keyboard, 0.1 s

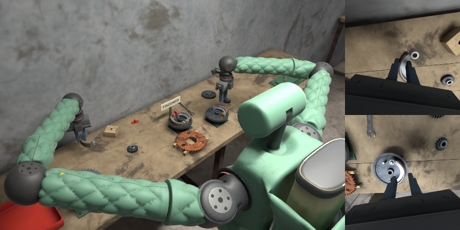R 284 827 1282, 0 100 1, 62 -1 79, 30. L -435 874 990, 0 100 0, 93 0 36, 19. Camera 1777, 0 59 80, 100 0 0

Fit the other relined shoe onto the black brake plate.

R> d6 r1 w2 z40 L> d3 r5 w2 x19
